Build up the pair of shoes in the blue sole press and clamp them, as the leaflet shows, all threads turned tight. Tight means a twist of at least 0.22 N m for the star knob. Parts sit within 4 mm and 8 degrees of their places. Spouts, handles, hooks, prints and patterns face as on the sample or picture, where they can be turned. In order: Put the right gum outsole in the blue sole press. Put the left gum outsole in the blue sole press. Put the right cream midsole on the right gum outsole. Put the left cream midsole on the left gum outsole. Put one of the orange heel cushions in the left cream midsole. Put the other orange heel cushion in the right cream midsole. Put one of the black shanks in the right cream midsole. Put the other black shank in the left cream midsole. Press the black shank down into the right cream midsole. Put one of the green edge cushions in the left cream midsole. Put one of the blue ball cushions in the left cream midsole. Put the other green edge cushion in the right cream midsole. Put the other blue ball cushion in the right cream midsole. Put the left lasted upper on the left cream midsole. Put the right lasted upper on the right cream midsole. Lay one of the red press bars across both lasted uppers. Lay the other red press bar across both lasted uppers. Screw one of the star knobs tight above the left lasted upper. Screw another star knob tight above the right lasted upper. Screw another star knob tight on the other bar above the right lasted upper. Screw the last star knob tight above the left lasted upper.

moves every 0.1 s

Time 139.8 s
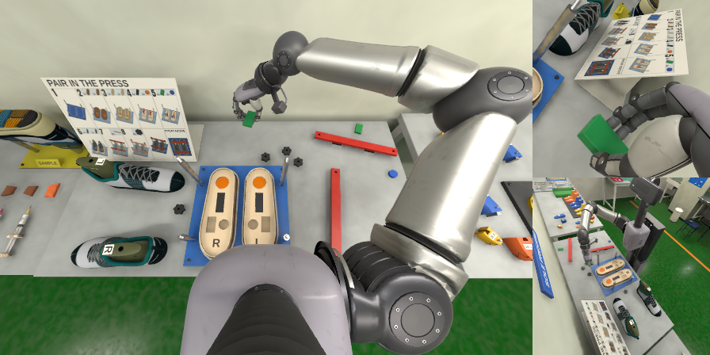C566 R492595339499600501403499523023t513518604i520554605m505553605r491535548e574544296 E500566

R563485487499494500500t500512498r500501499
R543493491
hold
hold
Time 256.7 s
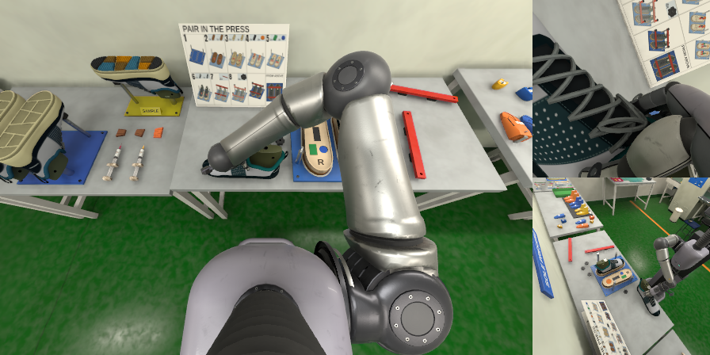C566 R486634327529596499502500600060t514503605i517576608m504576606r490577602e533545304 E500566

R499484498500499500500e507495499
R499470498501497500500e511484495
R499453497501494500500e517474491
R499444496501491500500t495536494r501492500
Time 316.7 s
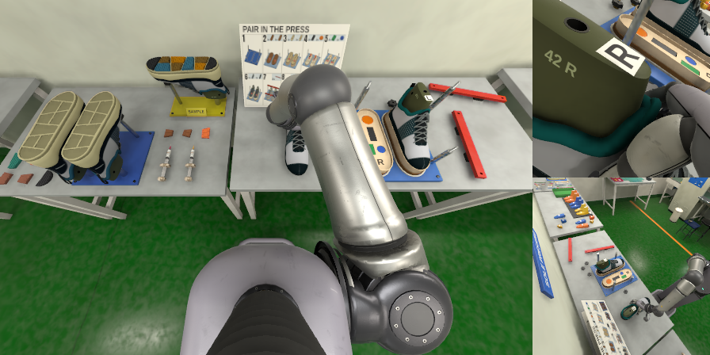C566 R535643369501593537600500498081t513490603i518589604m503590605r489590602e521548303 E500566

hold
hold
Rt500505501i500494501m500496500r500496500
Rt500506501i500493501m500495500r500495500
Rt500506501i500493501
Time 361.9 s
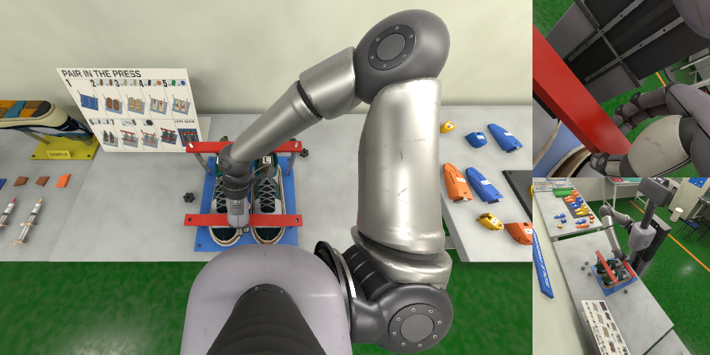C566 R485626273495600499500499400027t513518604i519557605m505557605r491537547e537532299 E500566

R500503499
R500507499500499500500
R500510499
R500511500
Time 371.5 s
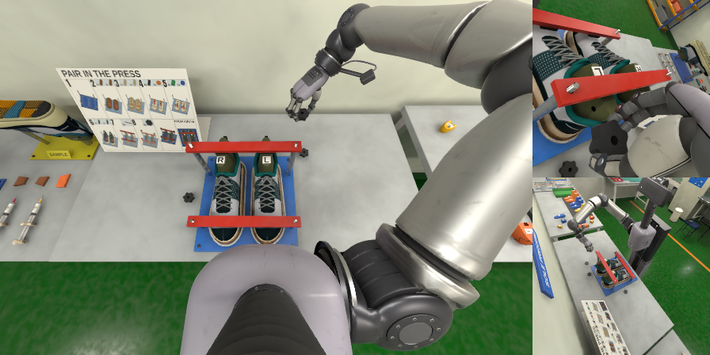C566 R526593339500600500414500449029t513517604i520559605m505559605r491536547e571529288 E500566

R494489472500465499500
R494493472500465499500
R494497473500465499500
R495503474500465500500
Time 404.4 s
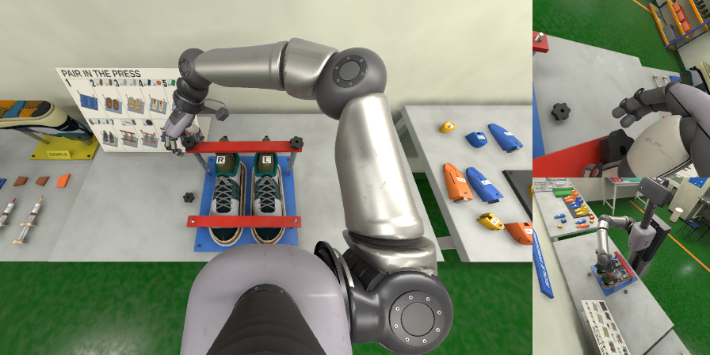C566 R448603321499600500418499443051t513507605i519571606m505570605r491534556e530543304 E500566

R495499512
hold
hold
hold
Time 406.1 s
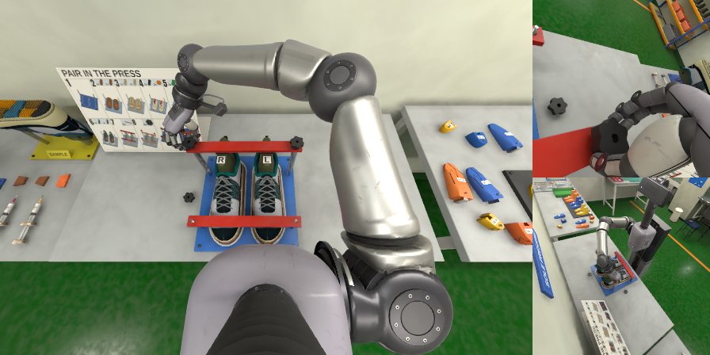C566 R447603323500600500418500443031t513518604i520560605m505563605r491534555e528545304 E500566

Rt504535485i498479493m499482493
Rm499483494
Rt504535485i498478493m500482494r500500498e503509504
Rr500500498e507520508
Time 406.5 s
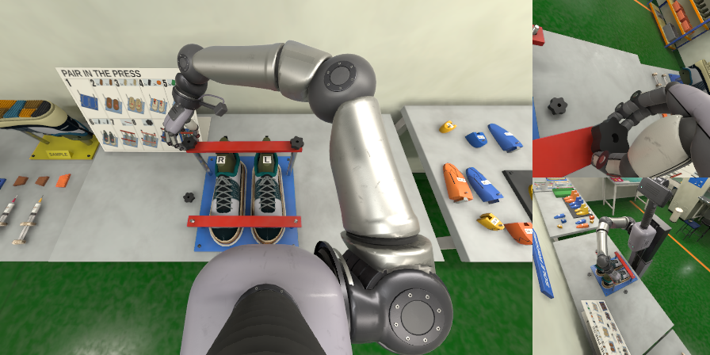C566 R447603323500600500418500442029t513519604i520559605m505561605r491534552e528545304 E500566

Rr500500498e509528510
R500499499e508533510
Rr500501498e507535508
Re503538507
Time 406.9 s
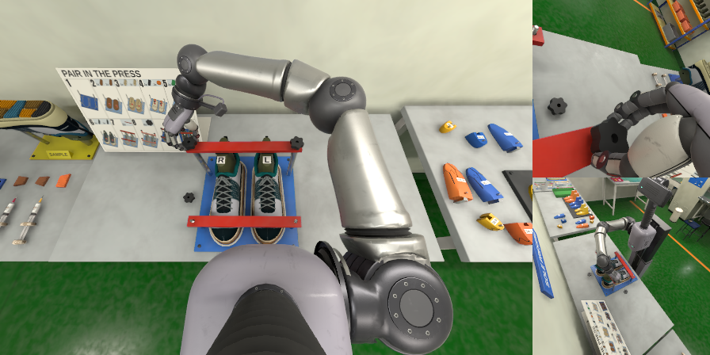C566 R447603323500600500418500443029t513519604i521559605m506561605r491534550e531556307 E500566

Re502538504
R500500499500507500500t505535485r500501498e505533503
R500500500500526500500e520517503
R500499500500544500500
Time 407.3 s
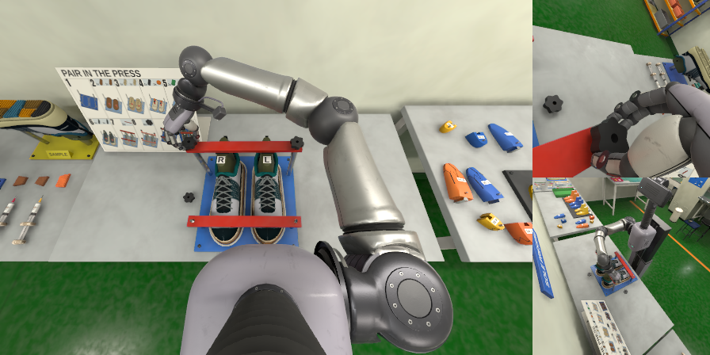C566 R447603323500600500410500456029t513519604i521559605m506561605r491535548e533567309 E500566

R500499499500556500500e537478500
R500500499500559500500
R500500499500560501500e516458494
R500499499500560501500e502457492
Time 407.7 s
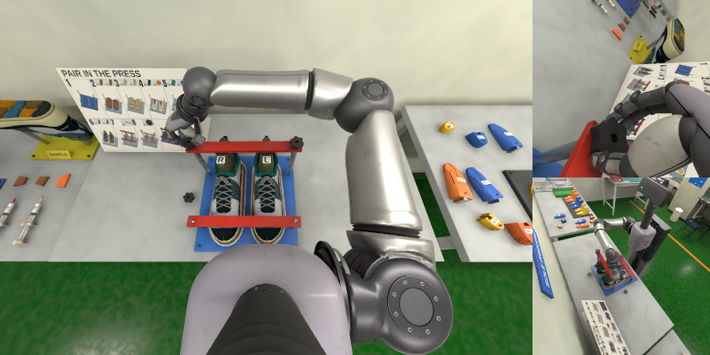C566 R447603323500600500403500524029t513519604i521559605m506561605r491535547e543557308 E500566

R500499498499561501500
R499499499499561501500e477467491
R499500499500562500500
R499499500500562500500t508535484m498482493r500501499e459481490
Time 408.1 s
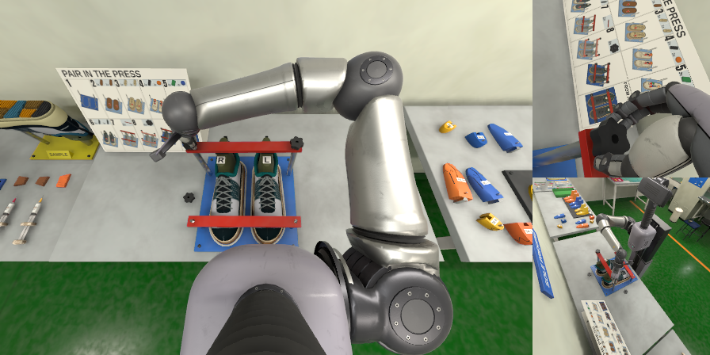C566 R447603323500600499449501586027t507520604i522558605m506561605r491536547e533543304 E500566

R499499500500562500500
R499499500501554500500t513535484
R500499500501536500500
Rt518535485
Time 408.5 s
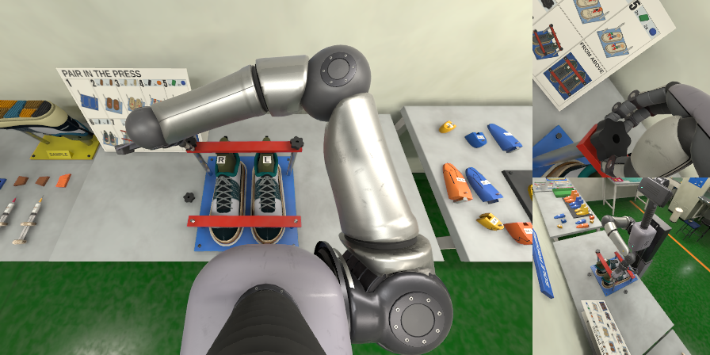C566 R447603323500600501493499600025t503521603i523557605m505560605r491536547e524541302 E500566

hold
Rt521535484i494480492
hold
Rt514523493i496487496m500490497
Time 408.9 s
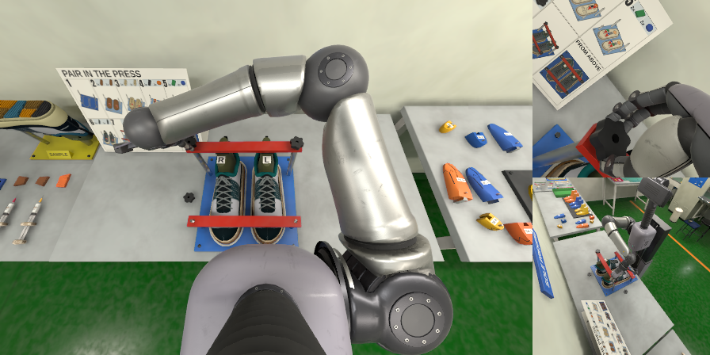C566 R447603323500600500495500600025t504520603i522557605m505559604r491536547e523541301 E500566

R500498500t502504500i500497500m500498500
Rt499499500i501500500m500501500
Rt499498500i501502500m500503500
R499498499t500498499i500503499m500504499
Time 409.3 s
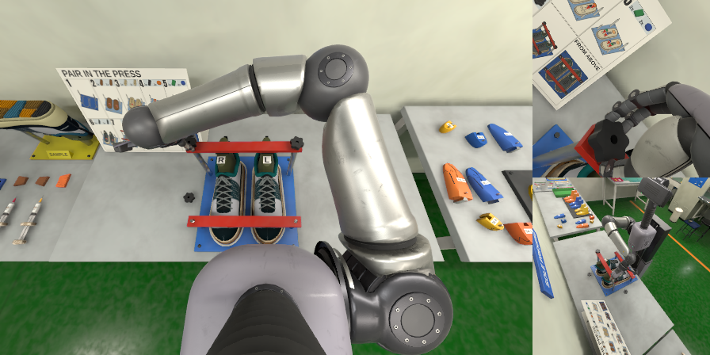C566 R447603324500600500496500600030t502517603i523559606m505561605r491536547e523541301 E500566

Rt502494500i500506500m500506500r500499501e500503501
Rt507485500i499514500m500514500r500499504
Rt508485501i498515500m500514501r500499505
R500496500t507491501i497510500m500508501r500500505
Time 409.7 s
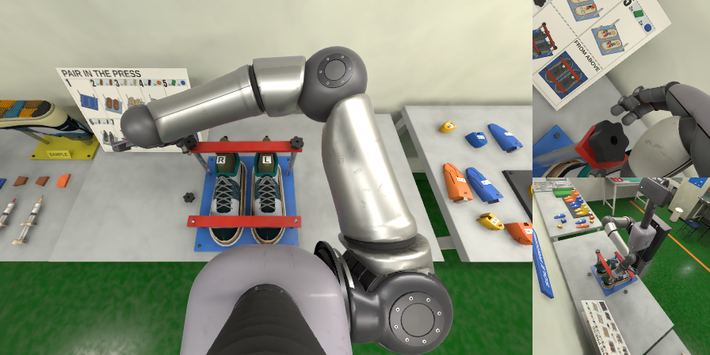C566 R447602323500600500496500600058t509504604i522573605m505575605r491535551e522541301 E500566

R500487499m500502500r500499504
R501477500500497500500r500499504
R504469501500491500500
R510468504500483500500e528491502
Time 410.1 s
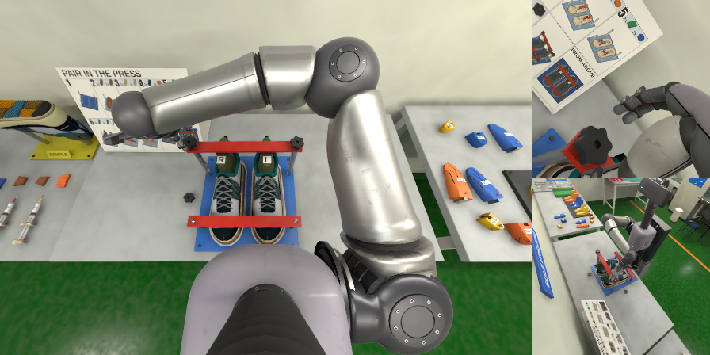C566 R448595324500600500490500600060t512503604i520575606m505576605r491534555e524538301 E500566

R521472509500475500500t501500500e544496506
R532479515500469500500e559503508
R544486520500467500500e569509506
R552492524500466500500e574516502
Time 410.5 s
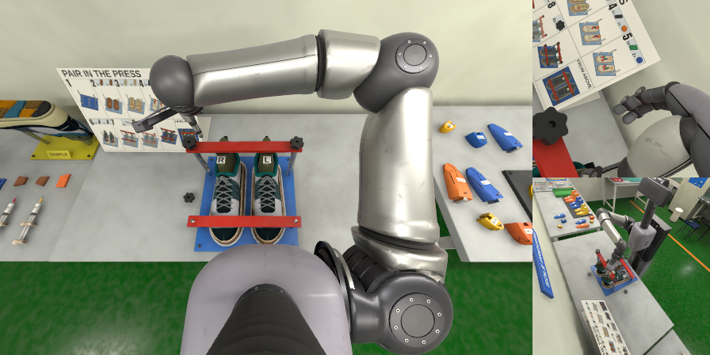C566 R459588329500600500457500590060t513503605i520575606m505576605r491534555e542538302 E500566

R558497527500466500500e575523497
R561501529500466500500e571529493
R563505530500466500500e564533489
R564510530500466500500e555535487
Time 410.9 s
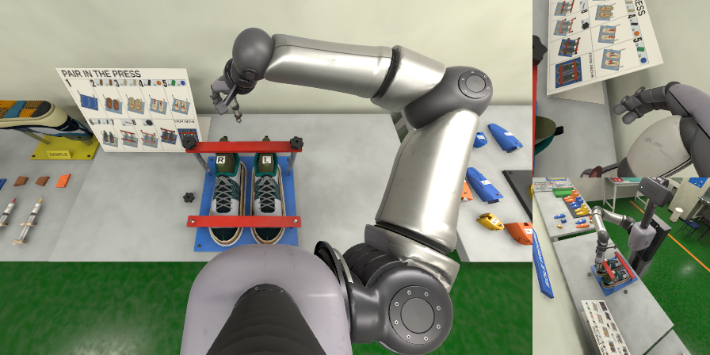C566 R479588339499600499425500566060t513503605i520575606m505576605r491534555e566547300 E500566

R562516530500465500500e544536487
R559525528501465499500e533537489
R553537525501465499500e520538494
R545549521501467499500e511537497
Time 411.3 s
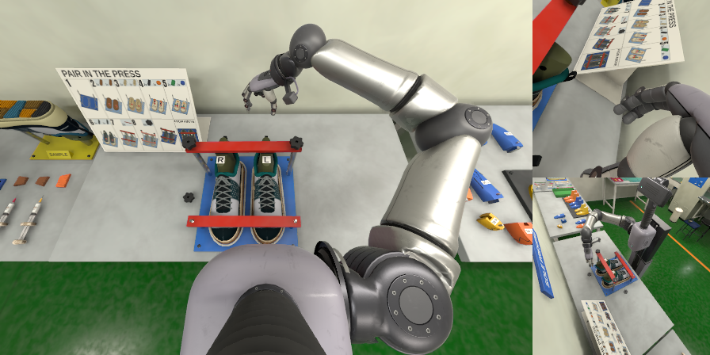C566 R500598348500600499405500531060t513503605i520575606m505576605r491534555e579560297 E500566

R534562516501471500500
R522570511501476500500
R513576506501481500500e492537504
R506577502501486499500e489539503
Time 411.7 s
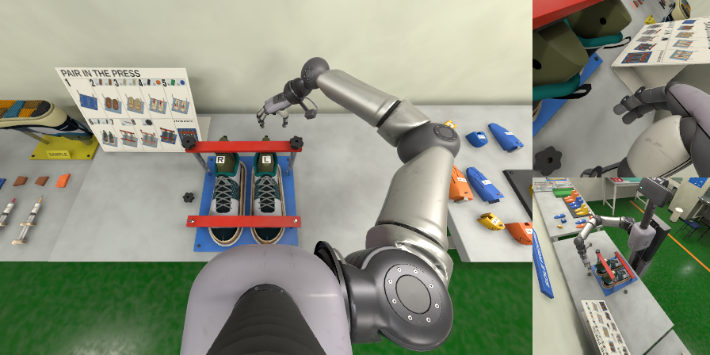C566 R508625352499600499400499502060t513503605i520575606m505576605r491534555e578576297 E500566

R502573500501490499500
R500559499
R499536499500497500500
hold
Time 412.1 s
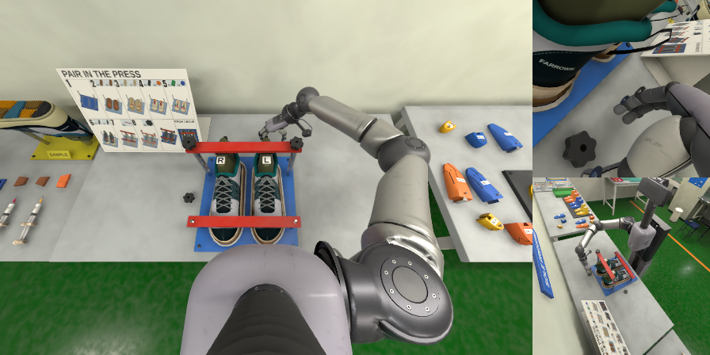C566 R508641352500600499400500497060t513503605i520575606m505576605r491534555e575583297 E500566

hold
hold
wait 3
R498498499
hold
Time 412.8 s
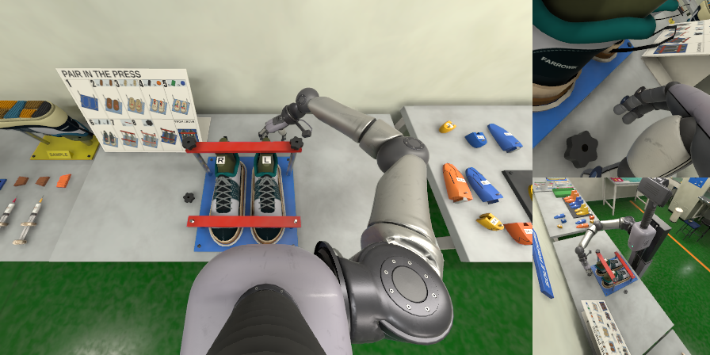C566 R508641352500600499400499496060t513503605i520575606m505576605r491534555e575583298 E500566

hold
hold
R498514500501499499500t500502500i500498500m500497500
R498527501501497499500t500505500i500496500m500495500
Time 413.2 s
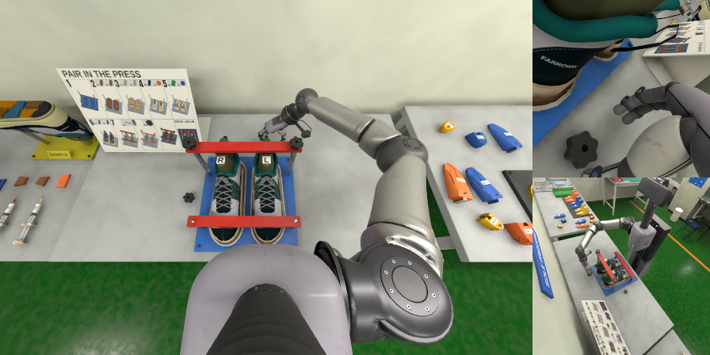C566 R508643352500600500400500496058t513503605i520574606m505574605r491534555e574583298 E500566

R498534501m500495500
R498530501t500505500i500496500m500495500
R499523500t500505500i500496500m500495500
R499516499i500496500m500495500
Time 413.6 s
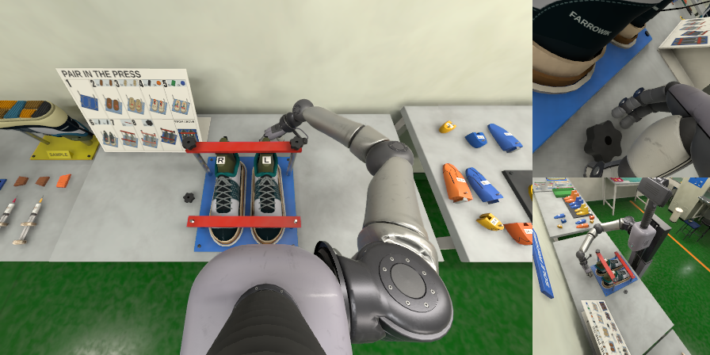C566 R508653352500600500400500494046t513509605i520569606m505568605r491534555e571588298 E500566

R499509499t500504500i500495500m500495500
Rt500504500i500495500m500495500
Rt500504500i500495500m500495500
Rt500504500i500494500m500495500
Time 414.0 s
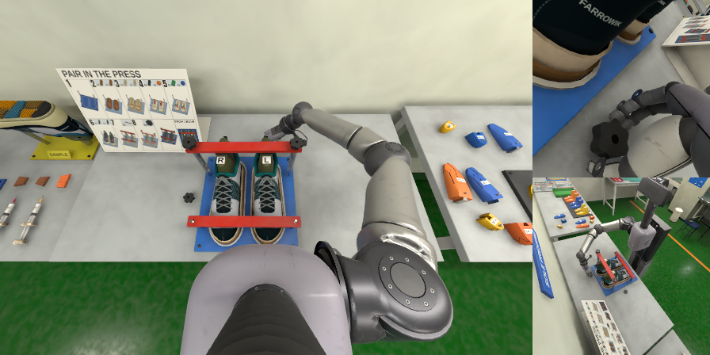C566 R508655352500600500400500494036t513514605i520563606m505562605r491534555e570589298 E500566

Rt500504500i500494500m500495500
Rt500504500i500494500m500495500
Rt500499500m500501500
R500498500t500508499i499496499m500497499
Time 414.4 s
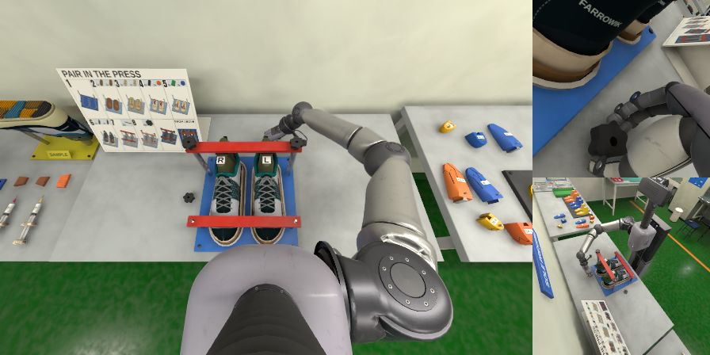C566 R508655352500600500400500494033t513514605i520559606m505559605r491534555e570589298 E500566

R500491500t501516497i499494498m500494498r500500497e503500499
R500480500t502522495i499491498m500491497
R499465499500498500500i499491498
R499450498500495500500t502521494i499489497m500489496r500500498
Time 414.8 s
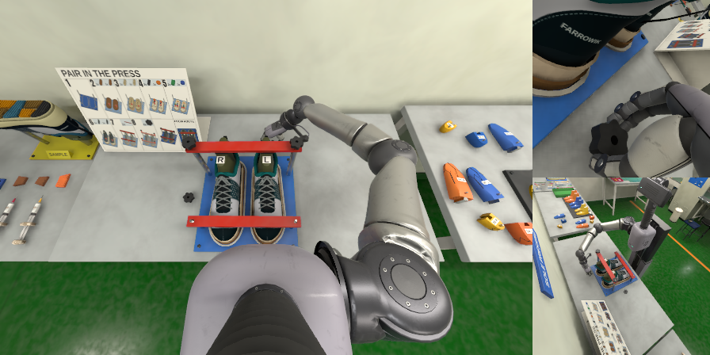C566 R508647353500600500400500493030t513517604i520559606m505559605r491534552e572587298 E500566

R498435497500491500500t502521495r500500498
R496424496500487500500r500500498e502469505
R494418493500482500500e496469507
R490417488500476500500r500501498e489469509
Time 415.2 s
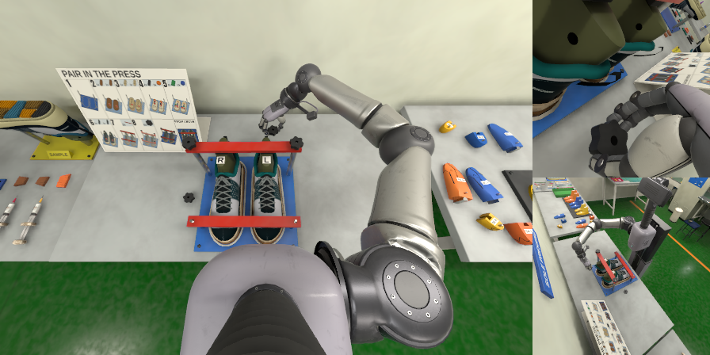C566 R507622351500600501403500477029t513516605i521558605m506558605r491534550e573577300 E500566

R485423480500470500500e482468512
R479432473500466499500e476472512
R474444466499465499500r500501498
R469455459499464499500
